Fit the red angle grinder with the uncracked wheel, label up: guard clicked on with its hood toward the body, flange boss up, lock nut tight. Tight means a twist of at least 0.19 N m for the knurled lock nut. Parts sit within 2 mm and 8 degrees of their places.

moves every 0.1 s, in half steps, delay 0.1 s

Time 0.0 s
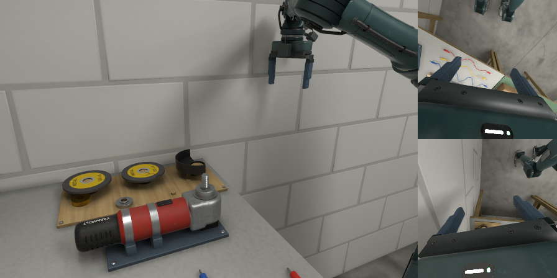C520 R560533457500600500567500426110e553481383 L603508303500600500568500427110e663465260

hold
L505500497
L515502492
L529504483500502500500
L544504475
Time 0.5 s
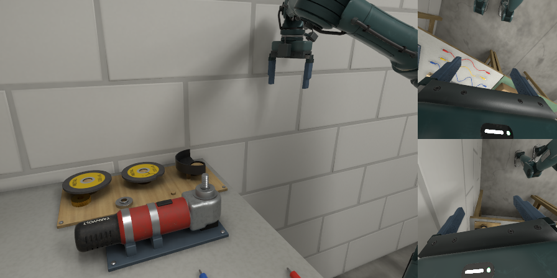C520 R560533457500600500567500426110e553481383 L605508301500600500568500427110e664465259

L545504473500502500500
L534502480
L519502491
hold
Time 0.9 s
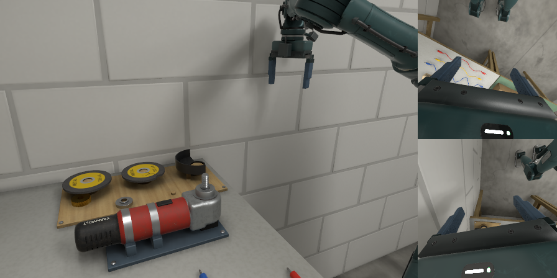C520 R560532457500600500567500426110e553481383 L613509297500600500567500426110e672466252

hold
hold
B501498504
B504493513
B509487526
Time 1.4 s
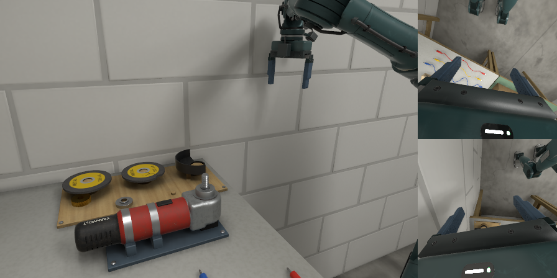C520 R559532457500600500568500427110e552481383 L614509297500600500568500426110e672466252

B513481538
B517475549
B520471558
B522468565
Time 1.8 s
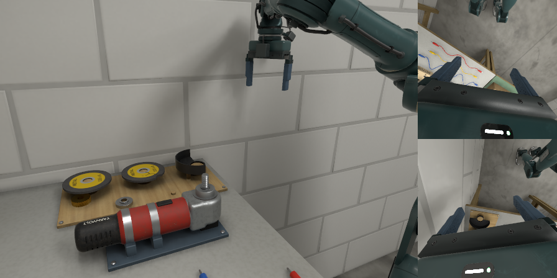C520 R538532445500600500576500435110e542481372 L611509292500600500576500435110e674466255

L499500498 B523466568
B524466569
B523467567
B522469563
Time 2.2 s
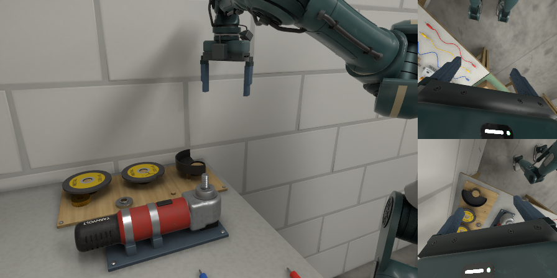C520 R506533420500600500588500452110e525481350 L608509285500600500587500451110e678466261

B519473555
B516477546
B511483535
B507489522
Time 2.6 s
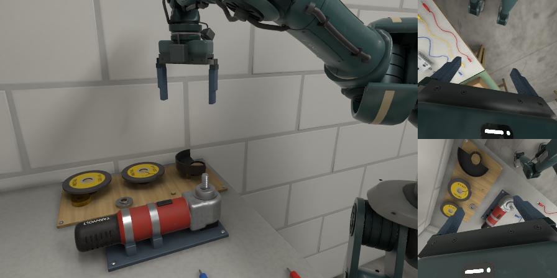C520 R486533396500600500594500466110e514481329 L607509278500600501594500466110e680466266

hold
hold
hold
hold
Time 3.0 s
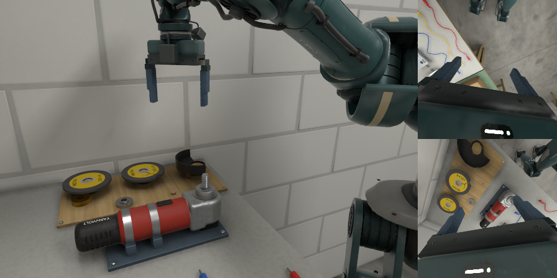C520 R483532392500600500595500468110e512481323 L607509277500600501595500468110e680466267

hold
hold
hold
R503510505500508500460
R506524510500518500460
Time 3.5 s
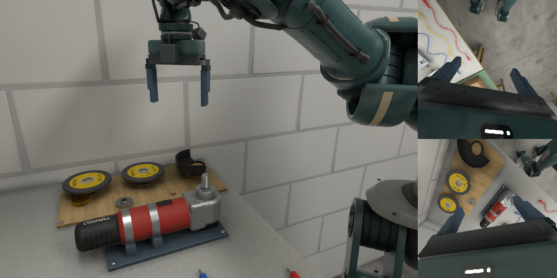C520 R483532392500600500595500468110e512481323 L607509278500600500595500468110e680466267

R512546518500534500460
R518564526500548500460
R522580535500560500460
R523588537500566500460
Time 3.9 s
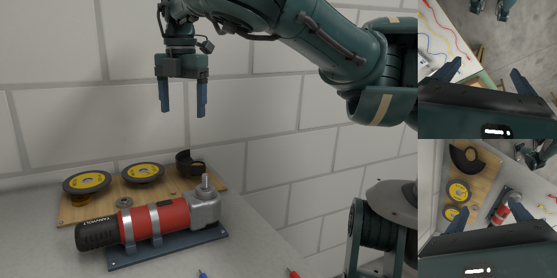C520 R485541396500600500585500447082e509485325 L607509277500600500595500468110e680466267

R523590537500568500460
R523588537500568500460
R522582535501562498500
R521574531501556498500
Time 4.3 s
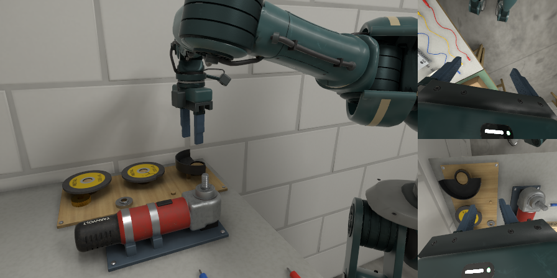C520 R490560404499600500550500414046e503493331 L607509277500600500595500468110e680466267

R515554523500542500500
R509532513500524500500
R504514507502512501500
hold
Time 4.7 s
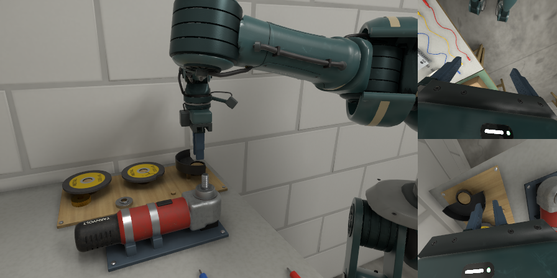C520 R494572409500600500521500402024e499497337 L607509278500600500595500468110e680466267

R500500500500500500500
hold
hold
R499512502
R501524502500502500500
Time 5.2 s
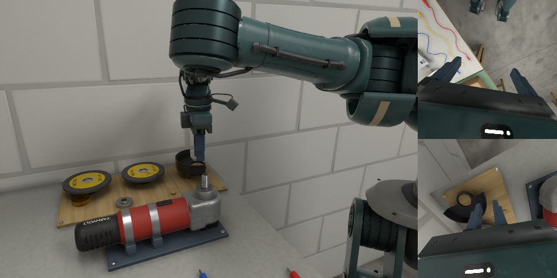C520 R494572409500600500519500402024e499497337 L607509278500600500595500468110e680466267

R501536504
R501542502500502500500
R501538502
R500530500500500500476
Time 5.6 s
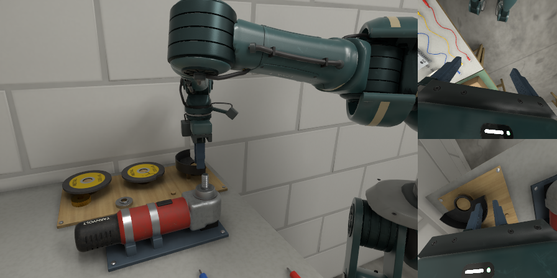C520 R494579410500600500518500402024e498499339 L607509278500600500595500468110e680466267

R500518500
hold
R500502500
hold
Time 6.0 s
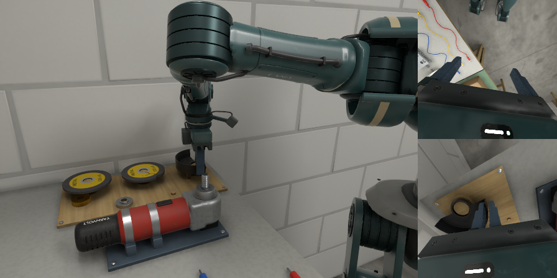C520 R494583410500600500518500402004e497500341 L607509278500600500595500468110e680466267

hold
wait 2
R501490498
R501476498
R500458500
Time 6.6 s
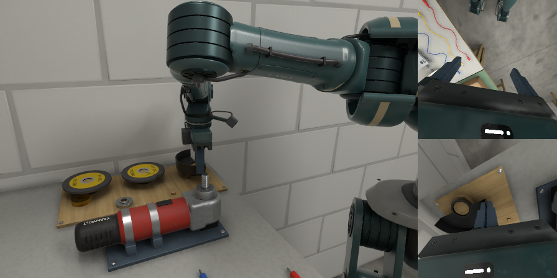C520 R494583410500600500518500402002e497500340 L607509278500600500595500468110e680466267

R500444500
R501426498
R502412492
R504410472
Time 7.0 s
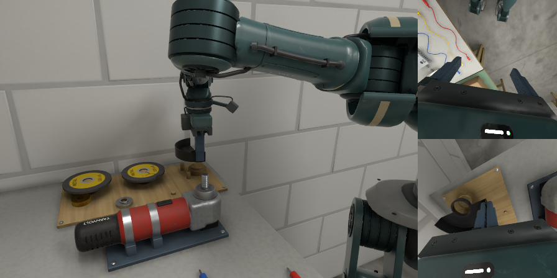C520 R494571410500600500518500402002e499497337 L607509278500600500595500468110e680466267

R504420447
R505442422
R505466408
R505486398
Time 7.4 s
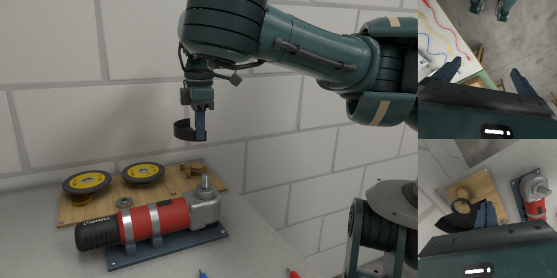C520 R495555400500600500518500402002e506493326 L607509278500600500595500468110e680466267

R505498398
R506504396
R505504398499498502500
R505502406
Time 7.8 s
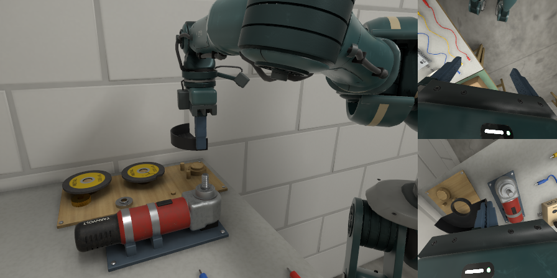C520 R496554378501600500518500402002e521495308 L607509278500600500595500468110e680466267

R504502418
R503500443500500500500
R501500465
R500500484
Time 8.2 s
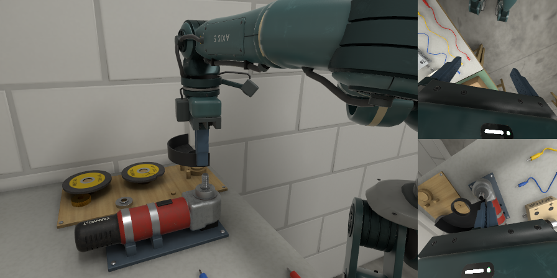C520 R497555361500600500519500402002e536498297 L607509277500600500595500468110e680466267

hold
hold
hold
hold
R504500493
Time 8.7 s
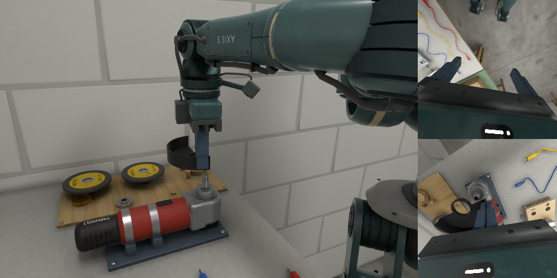C520 R497555359500600500519500402002e538499296 L607509278500600500595500468110e680466267

R509504482
R515512467502498501500
R519522460
R515532467
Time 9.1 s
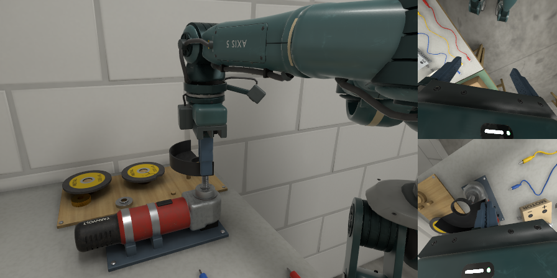C520 R499557354500600500520500402002e542500294 L607509278500600500595500468110e680466267

R510536480499498502500
R502534492
R501528498500500500500
R500524500
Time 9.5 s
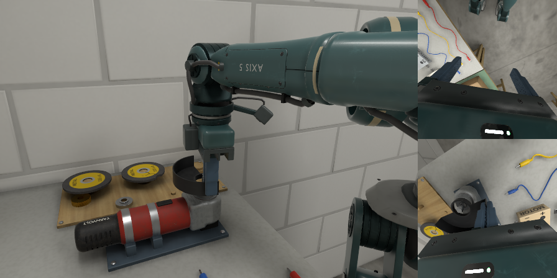C520 R501564350500600500521500402002e548505292 L607509278500600500595500468110e680466267

R498520499
R500516500e500502500
R499514498
R499508498
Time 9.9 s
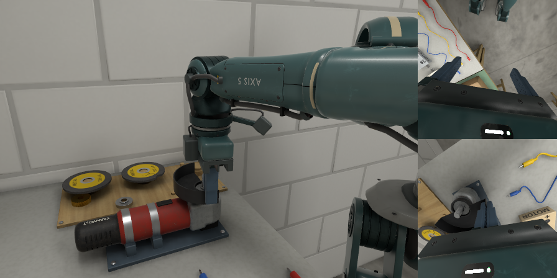C520 R501569351500600501520501402002e548507292 L607509278500600500595500468110e680466267

hold
hold
R499500498498498499518
hold
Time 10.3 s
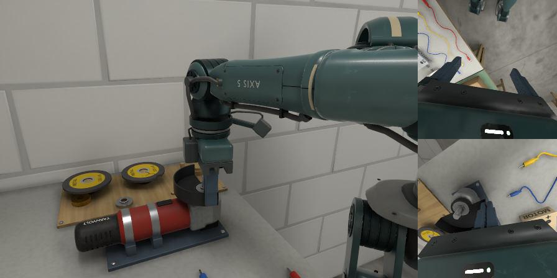C520 R501569351500600501520501402002e548507292 L607509278500600500595500468110e680466267

R500498500
R502496501
R502486501
R499472502
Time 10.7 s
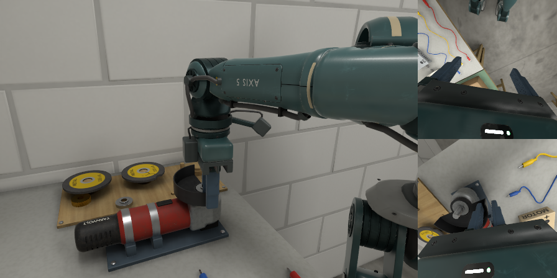C520 R501569351500600500521500402020e547507292 L607509278500600500595500468110e680466267

R497456510
R498450524500496500523
R493466550502488501500
R489490570500480500500
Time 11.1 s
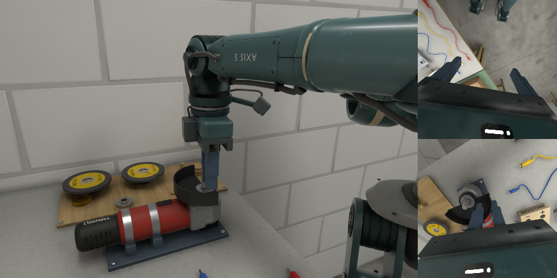C520 R501560354500600500523500403024e546502293 L607509277500600501595500468110e680466267

R489520563500476500500
R492540543500478500500
R497548520502486501500
R498546506500492500500
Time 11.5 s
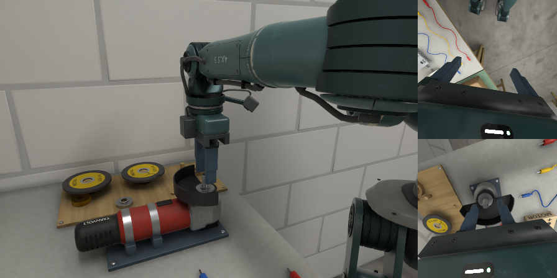C520 R499566366500600500538500408043e532502299 L607509278500600500595500468110e680466267

R500538500
R500528500
R500520500
R500526500
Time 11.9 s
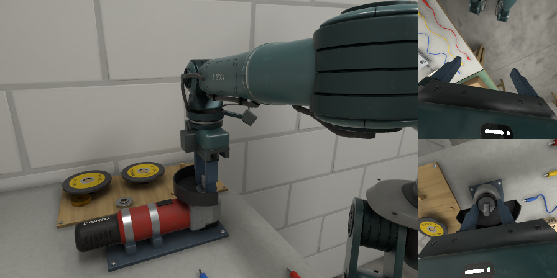C520 R499570366499600500540500408042e531505299 L608509277500600500595500468110e680466267

R501528498
hold
hold
R501514498
R500498500
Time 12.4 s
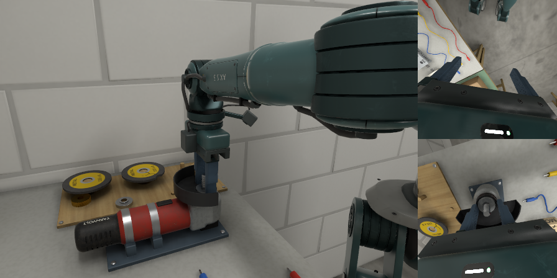C520 R499570366499600500540500408042e531505299 L608509278500600500595500468110e680466267

R498466501
R491434504
R470430512
R444448522502500501512
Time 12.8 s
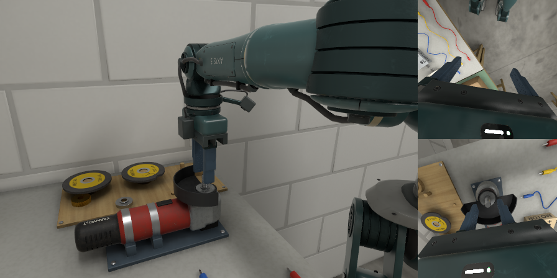C520 R497562366500600500540500408043e531502299 L608509277500600500595500468110e680466267

R419472532
R403490538
R396498540
R396502540
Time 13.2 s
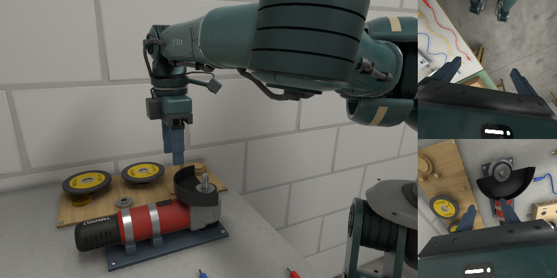C520 R480556373500600500540500408055e521499307 L607509277500600500595500468110e680466267

R396510540
R399522537
R410546531
R427570526
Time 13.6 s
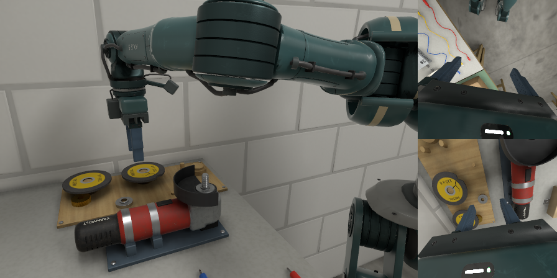C520 R458559381501600500540500408055e507500321 L607509278500600500595500468110e680466267

R452584516
R475584508
R491566502
R498540499
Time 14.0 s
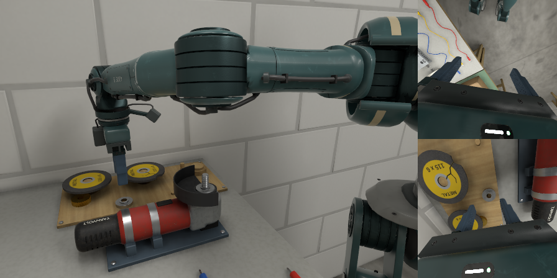C520 R450576384500600500540500408055e501507330 L607509278500600500595500468110e680466267

R500520500
R500506500
hold
hold
hold
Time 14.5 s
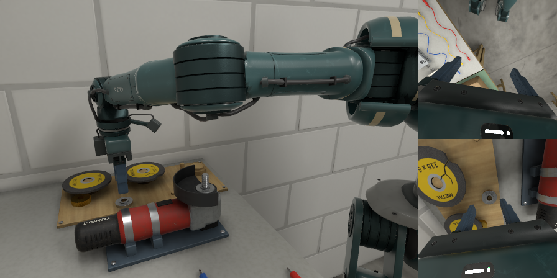C520 R450580384500600500540500408055e500509330 L607509278500600500595500468110e680466267

R501512496
R502526492
R502542494
R501548496
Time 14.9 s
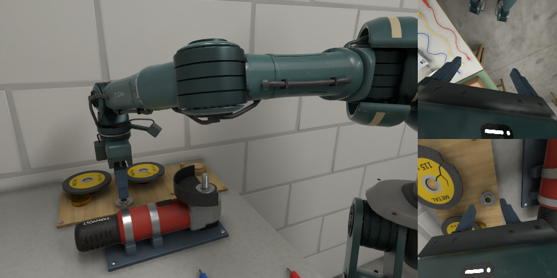C520 R450583383500600500539500408055e501510330 L607509278500600500595500468110e680466267

R501542498
R500528500500500500460
R500516500500500500460
R500506500500500500460
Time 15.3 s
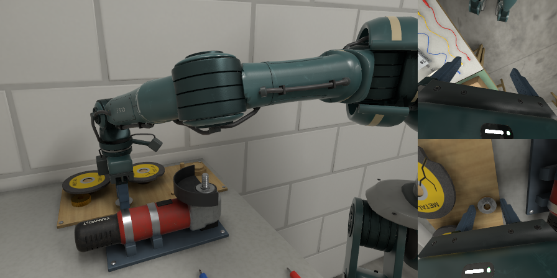C520 R450591383500600500539500408055e500514331 L607509278500600500595500468110e680466267

hold
hold
R498502499500500500460
R498502501502500501460
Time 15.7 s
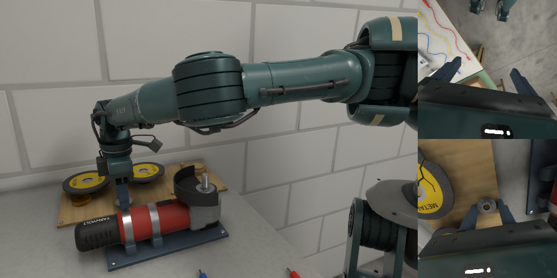C520 R450591383500600500539500408040e500514331 L608509277500600501595500468110e680466267

R500502500502500501490
R500502500500500500490
R500502500500500500490
hold
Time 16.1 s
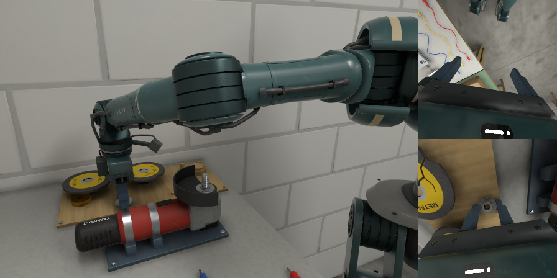C520 R450591383500600500539500408039e500514331 L607509277500600500595500468110e680466267

hold
R500490500
R500474500
R500448500
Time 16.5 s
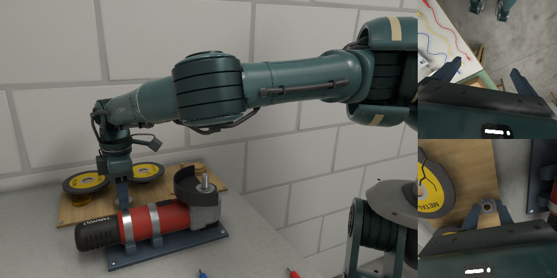C520 R450590383500600500539500408039e500514331 L607509278500600500595500468110e680466267

R502424501
R504404501
R509396498
R522400494
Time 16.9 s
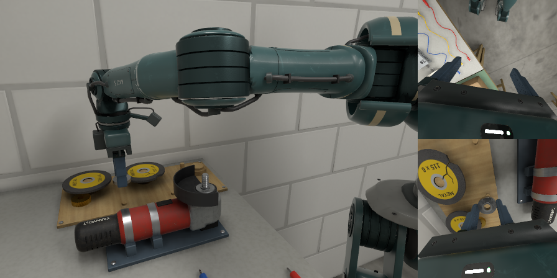C520 R451570383499600500540500408039e502505328 L607509278500600500595500468110e680466267

R541412486
R567438477
R588466468
R599490465
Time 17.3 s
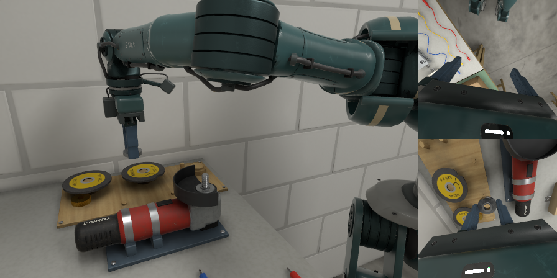C520 R461557379499600500540500408039e507499322 L607509278500600500595500468110e680466267

R601506463
R603512464
R601514463499500498500
R594514466
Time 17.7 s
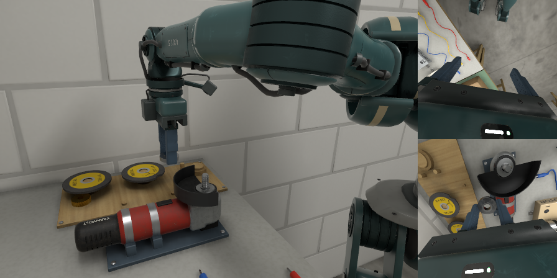C520 R482557371499600500540501408039e519498308 L607509278500600500595500468110e680466267

R583514471
R560510479
R537506487
R518504495
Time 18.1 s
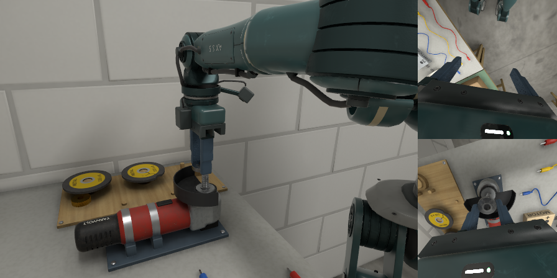C520 R497559366499600500540500408039e531498300 L607509277500600500595500468110e680466267

hold
hold
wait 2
R499506502
R499514502
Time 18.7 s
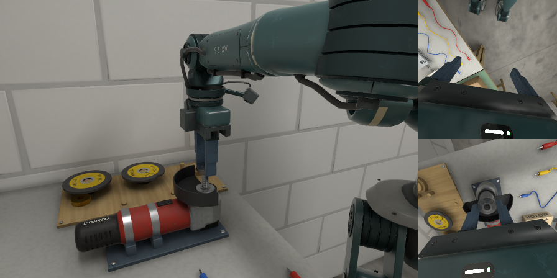C520 R499560366500600500540500408039e533499299 L607509278500600500595500468110e680466267

R500518500
R500520500
R500526500
R500538500
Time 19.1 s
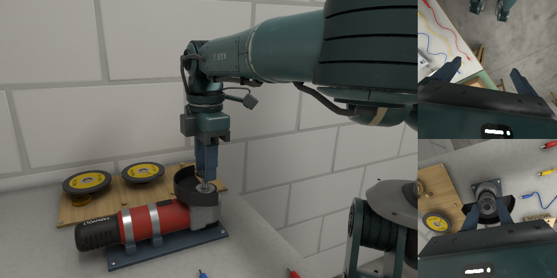C520 R499562366500600500540500408039e532500299 L608509277500600500595500468110e680466267

R501538498
R502534499
R502532499
hold
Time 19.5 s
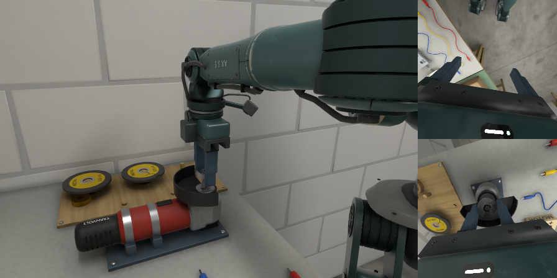C520 R498566366499600501540501408040e532502299 L608509278500600500595500468110e680466267

hold
hold
R501514498
R501510498
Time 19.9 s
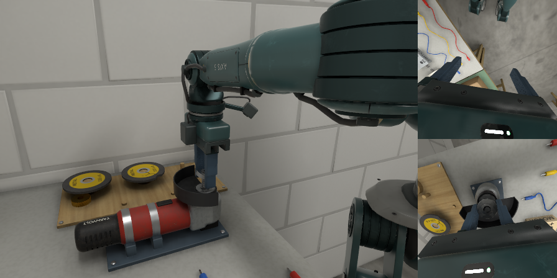C520 R498566366499600501540501408039e532502299 L608509278500600500595500468110e680466267

R501504498
R500502500
R502500501502500492500
R502500501506500485500
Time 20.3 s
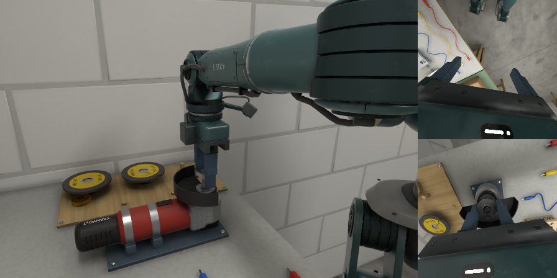C520 R499566366500600500540500408039e532502299 L607509278500600500595500468110e680466267

R502500501510500480500
R502500501510500478500
R502498501510500478500
R502498501510500480500
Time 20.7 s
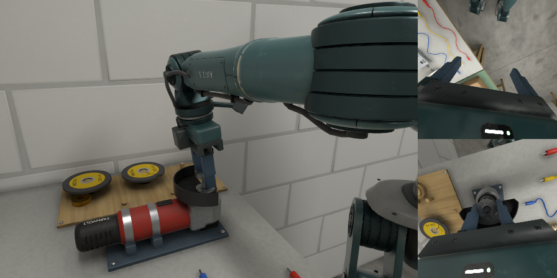C520 R499566366515599507540500408039e531505299 L607509278500600500595500468110e680466267

R502500501506500487500
hold
hold
hold
hold
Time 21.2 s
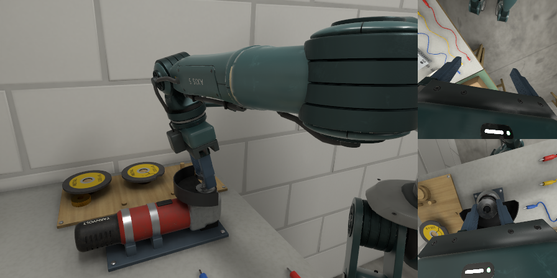C520 R499566366523597510540500408039e530507299 L607509278500600500595500468110e680466267

R500500500501500496500
R500502500505500491500
R501506502505500489500
R502510501
R500510500
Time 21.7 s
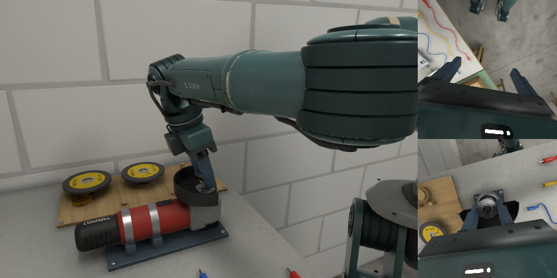C520 R499567366528595512540500408039e529508300 L607509278500600500595500468110e680466267

R500510500
R500508500
hold
hold
